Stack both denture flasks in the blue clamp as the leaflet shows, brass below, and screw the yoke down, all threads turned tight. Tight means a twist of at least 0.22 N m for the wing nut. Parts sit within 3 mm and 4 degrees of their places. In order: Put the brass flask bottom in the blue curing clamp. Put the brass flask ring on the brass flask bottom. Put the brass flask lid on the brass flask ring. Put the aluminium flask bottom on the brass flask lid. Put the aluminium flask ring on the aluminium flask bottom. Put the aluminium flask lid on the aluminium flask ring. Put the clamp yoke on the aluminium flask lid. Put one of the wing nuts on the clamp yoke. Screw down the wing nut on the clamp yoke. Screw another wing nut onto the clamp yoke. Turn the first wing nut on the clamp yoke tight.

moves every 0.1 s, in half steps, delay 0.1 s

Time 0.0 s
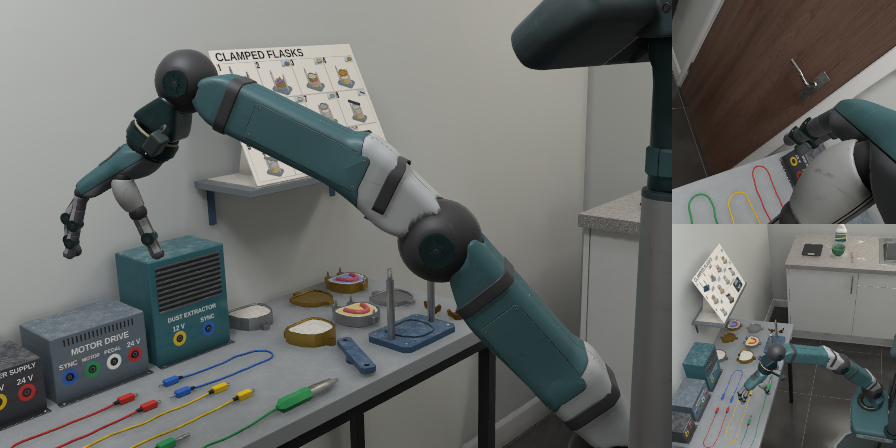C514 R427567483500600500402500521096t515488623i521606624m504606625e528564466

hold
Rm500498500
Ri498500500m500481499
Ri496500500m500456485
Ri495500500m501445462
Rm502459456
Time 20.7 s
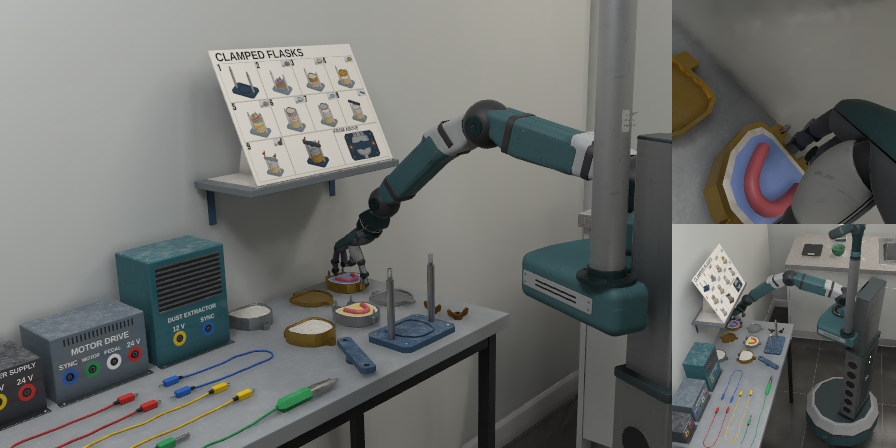C514 R504651710502600503429499570058t513497625i515596625m506544567e576550636

hold
hold
hold
hold
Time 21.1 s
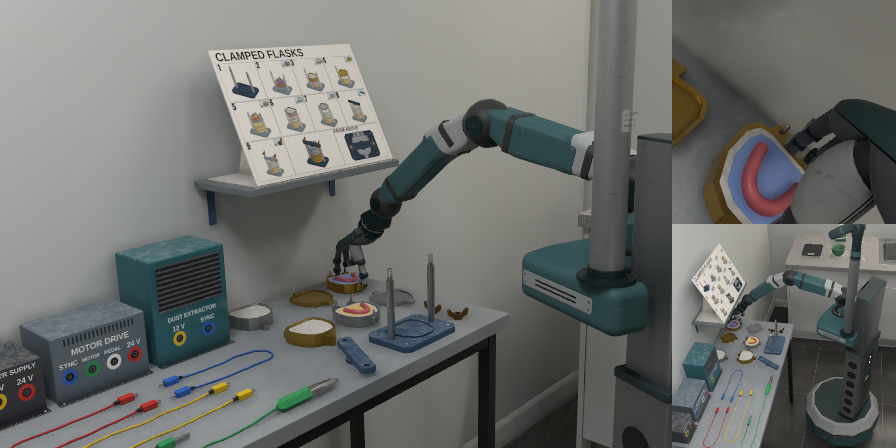C514 R504651710498600499435499576058t515496624i515596625m506544563e576549636

Rt500512502m500501499
R499500502500500500500
hold
R501500503
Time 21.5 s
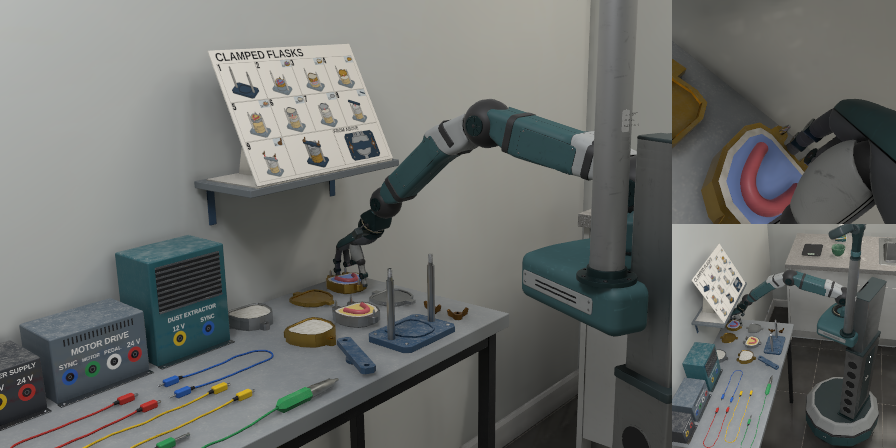C514 R504651710498600499435499576059t516496625i515595625m506545562e576549636

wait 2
Rt499512501
Rt499523501i501478501m500500502
Rt500538499i503463498
Rt501544497i503457496m500500501
hold
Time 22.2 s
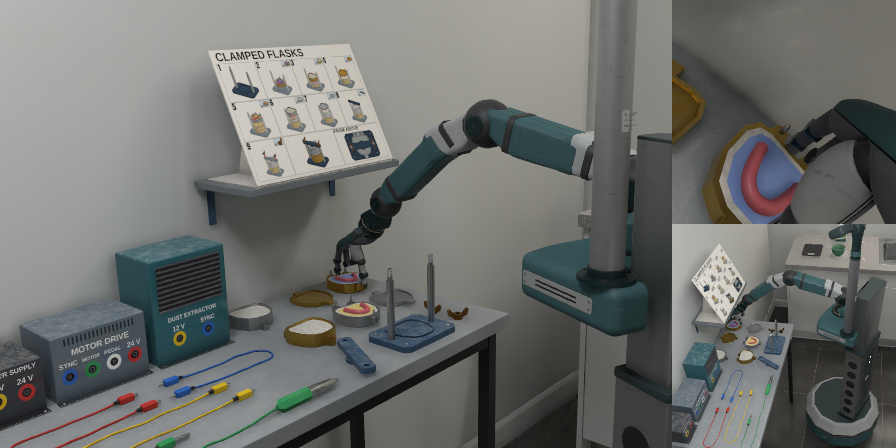C514 R504651710498600499435499576057t515497625i515595626m506545564e576550637

Rm500500499
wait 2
R501478492
R506456481
R515440454500496500500
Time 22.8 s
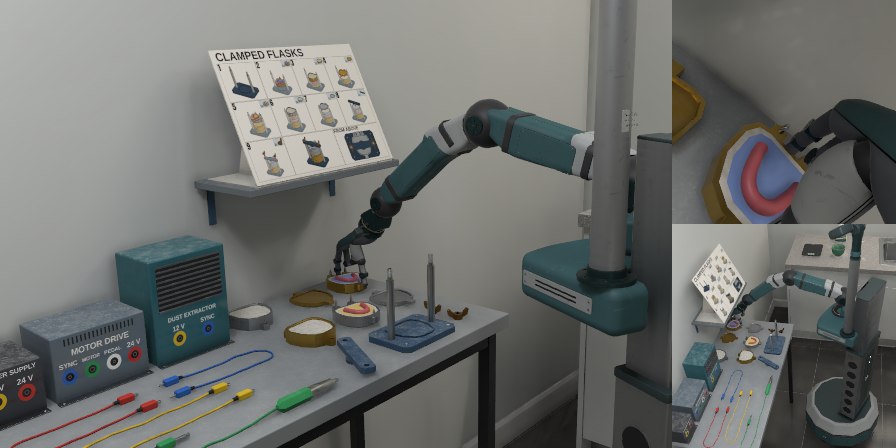C514 R504651710498600499435499576057t514498625i515595626m506545563e576548636

R526440424500494500500
R531448405500494500500
R534454399499494502500
R535458397499494502500t503544496i503457495
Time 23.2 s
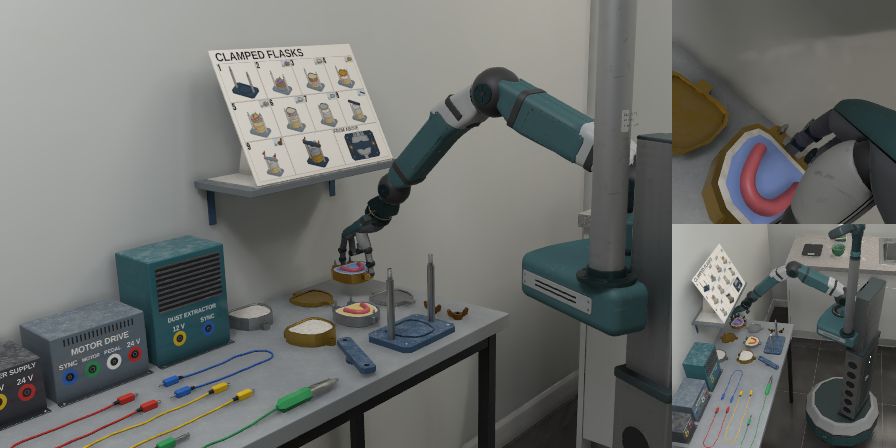C514 R509640697498600499433499574057t514498625i515595626m506545563e579531629

R533458395498492499500
R533460395498490499500
R533460395498490499500
R533458395498490499500
